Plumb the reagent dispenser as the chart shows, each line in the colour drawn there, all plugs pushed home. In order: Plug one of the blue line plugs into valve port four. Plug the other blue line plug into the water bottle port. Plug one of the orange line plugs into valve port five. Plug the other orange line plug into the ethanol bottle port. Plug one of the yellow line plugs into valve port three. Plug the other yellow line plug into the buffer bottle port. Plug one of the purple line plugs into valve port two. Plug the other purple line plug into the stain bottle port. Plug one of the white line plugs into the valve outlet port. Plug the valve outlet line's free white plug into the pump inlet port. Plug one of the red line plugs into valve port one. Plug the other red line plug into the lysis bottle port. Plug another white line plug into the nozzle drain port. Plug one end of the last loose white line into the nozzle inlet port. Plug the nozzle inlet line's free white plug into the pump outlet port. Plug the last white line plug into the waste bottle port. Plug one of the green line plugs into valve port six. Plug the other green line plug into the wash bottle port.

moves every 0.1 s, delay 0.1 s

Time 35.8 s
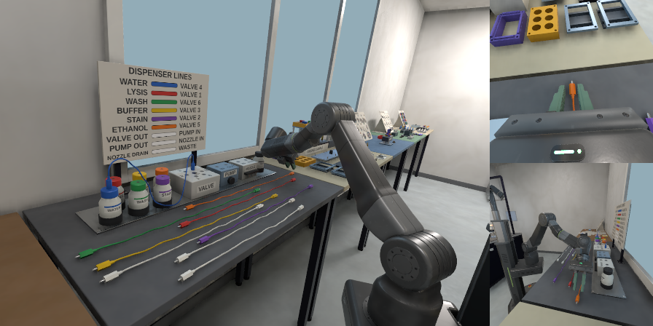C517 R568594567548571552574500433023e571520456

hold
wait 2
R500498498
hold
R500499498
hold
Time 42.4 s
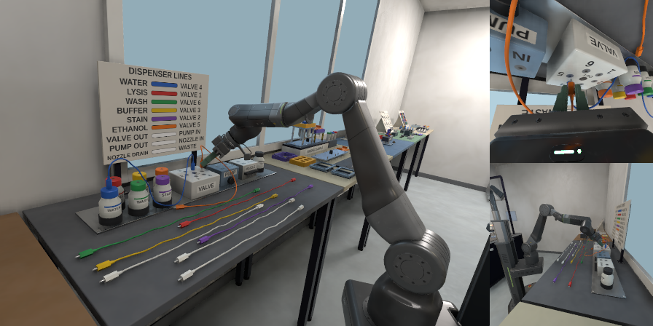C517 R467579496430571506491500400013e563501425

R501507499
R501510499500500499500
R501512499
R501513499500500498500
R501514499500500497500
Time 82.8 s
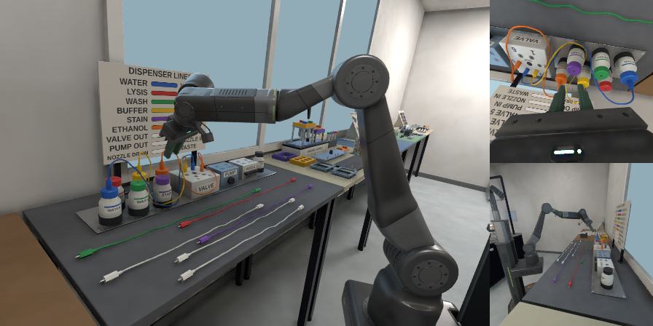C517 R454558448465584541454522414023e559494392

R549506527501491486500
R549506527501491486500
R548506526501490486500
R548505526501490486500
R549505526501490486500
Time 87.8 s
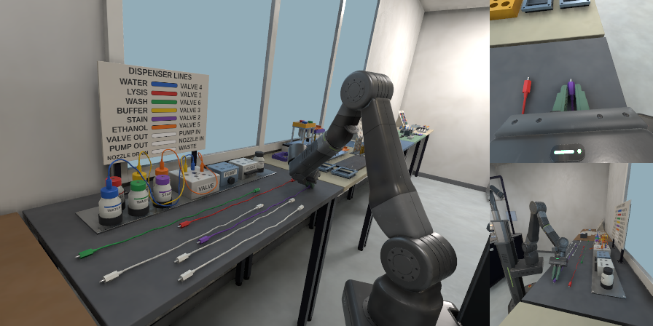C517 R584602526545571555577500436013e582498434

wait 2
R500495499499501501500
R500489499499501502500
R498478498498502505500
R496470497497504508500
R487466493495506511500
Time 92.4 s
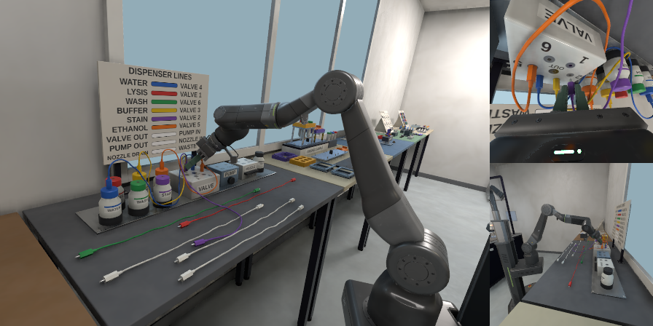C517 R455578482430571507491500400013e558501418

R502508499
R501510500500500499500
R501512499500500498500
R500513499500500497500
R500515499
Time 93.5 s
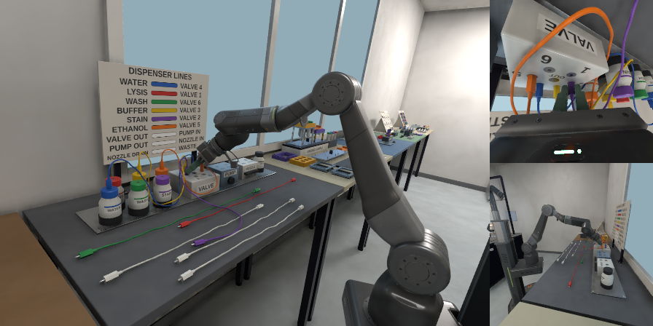C517 R455582482429570507491500400013e558502419

hold
hold
R502498499
R505494499
R510490498499501499500
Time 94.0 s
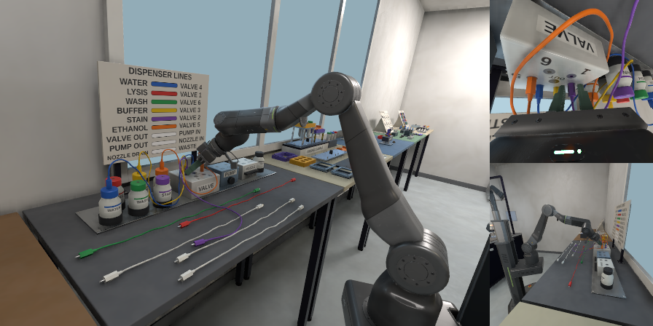C517 R455582482429571506491500400023e558501419

R516484498496504499500
R522479498494506498500
R525477498492508497500
R526477497490510497500
R525478498488512496500
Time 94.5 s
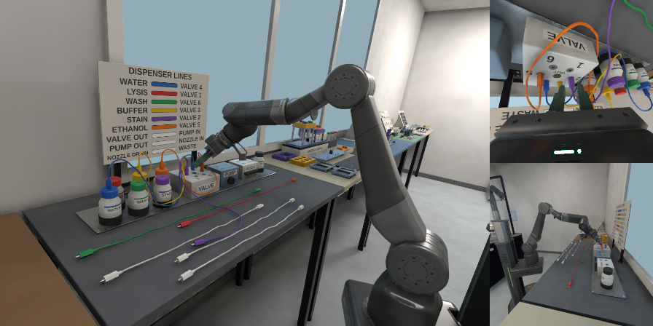C517 R465573481432573506480490402023e567495414

R524479497487513496500
R522482495487513496500
R520486492487513496500
R516492487486513496500
R511498481486513496500
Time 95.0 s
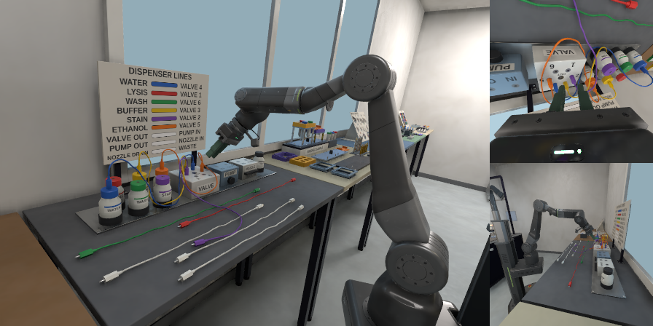C517 R477564478438579503457469415023e574491410

R507503476487513496500
R505505474487513496500
R504507472487513496500
R504508473487513496500
R504507472487513496500
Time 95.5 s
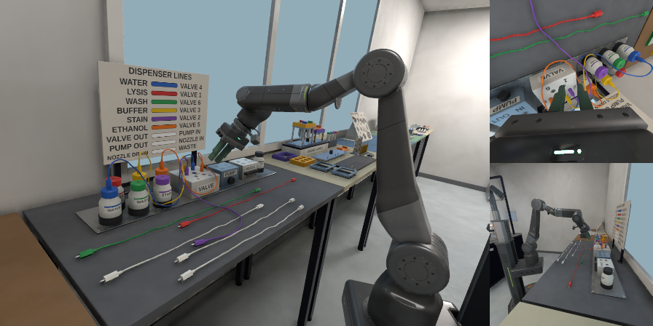C517 R479566467443582498438455435023e576489406

R504507473486513496500
R503507473486512496500
R504507473487513496500
R504507473487513496500
R504507473487513496500
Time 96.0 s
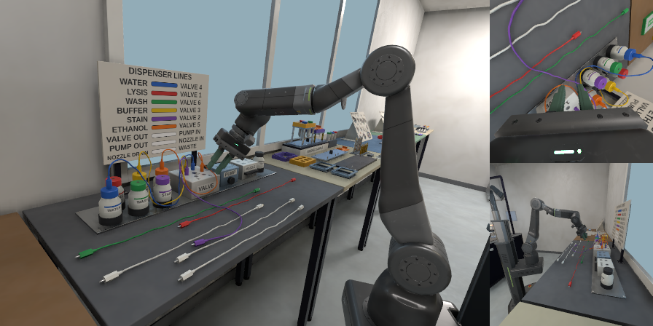C517 R480571451448585490421447468023e578487401

R504507473486513496500
R504507472486513496500
R504507473487513497500
R504507473487512497500
R504506474487512496500
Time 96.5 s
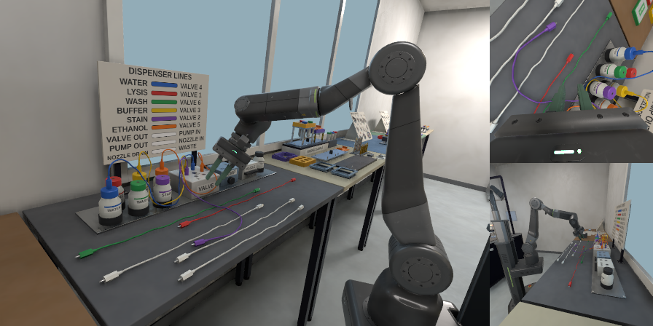C517 R482575437449584481414448502023e580486397

R504507474486513496500
R504508473486513496500
R504507473487513496500
R504507473487513496500
R504507473487513496500
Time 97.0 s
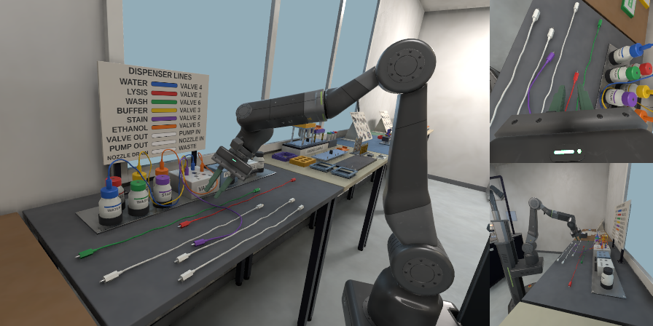C517 R483579424449582473415458531023e581486395

R504507474486513496500
R504507474486512496500
R503508475487513496500
R502510477487513496500
R500513480487513497500
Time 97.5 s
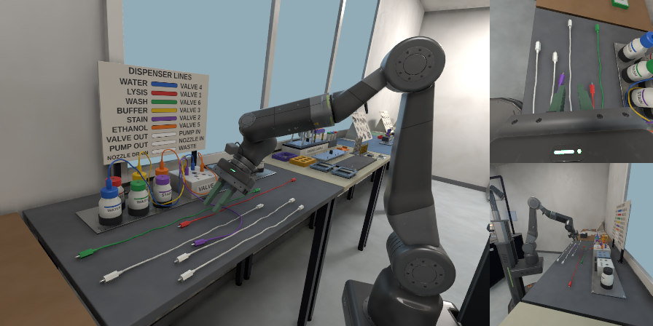C517 R484583410447578466424475560023e583485392

R498517486487513497500
R497519490487512496500
R495518494489510497500
R496514497492507498500
R498509498495505499500
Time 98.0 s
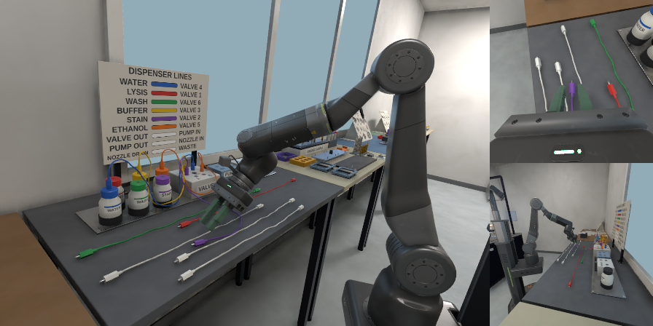C517 R482592403443572460439495579023e577487394

R500504499
hold
R501499500500500500500
hold
R500500500
R499504499
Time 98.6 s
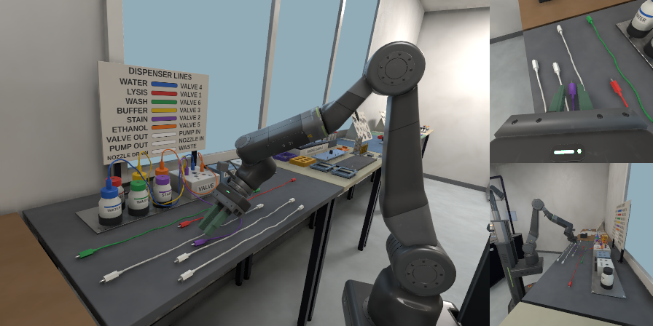C517 R481595403442571460443500582023e575487395

R498508498
R498513497
R497516497
R498513498
R499507499
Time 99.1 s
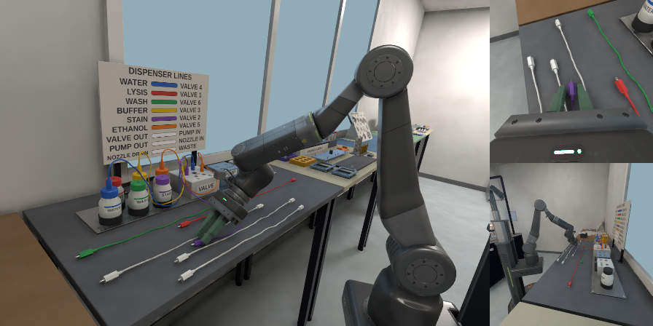C517 R480601402442571460443500582023e570490396

hold
hold
R500501500500500500477
hold
hold
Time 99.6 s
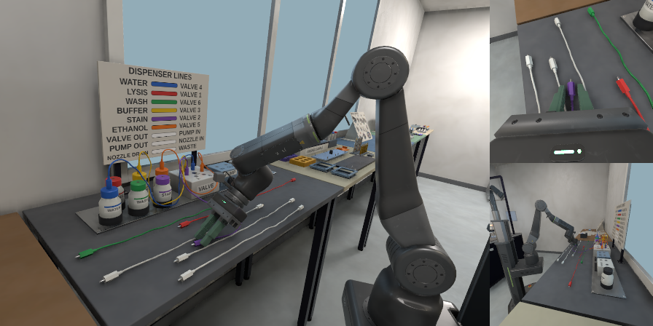C517 R480602402442570459443500582024e569490397

hold
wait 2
R500500500
R500497500501499500500
R500492500503498500500
R501484500506496500500
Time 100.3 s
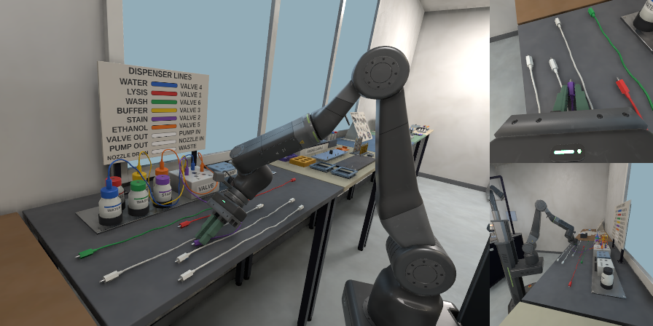C517 R479601402442571459442499581013e569490397

R501477499508494499500
R500473500511491499500
R498472502514489499500
R496473505516489499500
R493475509516489499500
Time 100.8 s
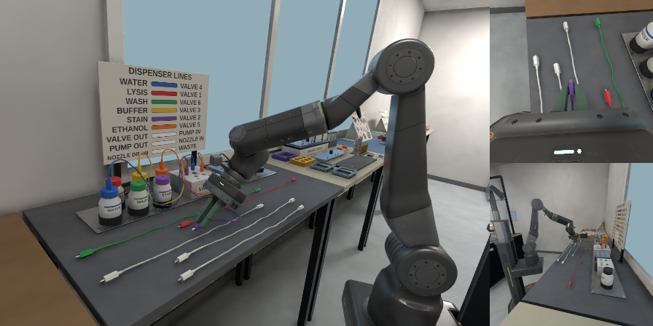C517 R479587403451581468429484568013e578486391

R491478512515488500500
R489479514515488500500
R488480514515488499500
R489480514516488499500
R489480514516488499500
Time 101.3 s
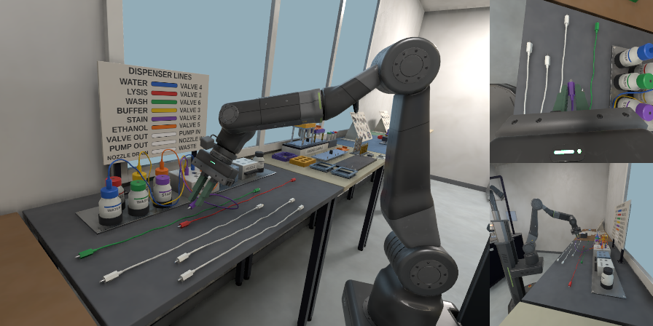C517 R473576410458589482415470544013e577486389

R489479514515489499500
R488480515515489500500
R489480515516488500500
R489480514516488499500
R489480514515489499500
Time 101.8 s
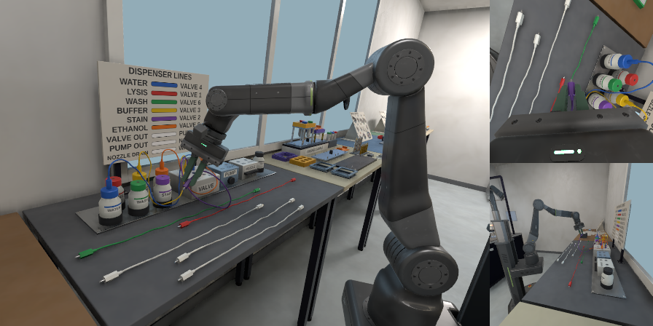C517 R467566418463593499408463515013e573488388

R489480515515489500500
R489479515516488500500
R489480515516488499500
R489481515516488499500
R488485516515488499500
